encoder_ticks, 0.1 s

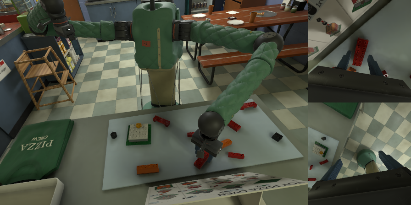R joints 115 65 -84 121 -65 108 -88, 576 -323 386, 0 0 -100, -52 -85 0, 110. L joints 101 48 -111 86 98 -77 3, 882 363 50, 0 0 -100, -54 -84 0, 50. Torso joints 576. Base. Camera 1290 279 715, -72 -20 -66, -20 98 -8
3361,2784,1097,3422,1308,3282,1051,110,3198,2591,783,3024,3167,1167,2087,50,576,0,0,2048

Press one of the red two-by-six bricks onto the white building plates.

3361,2784,1097,3421,1308,3282,1051,110,3188,2591,783,3025,3162,1174,2088,50,576,0,0,2048
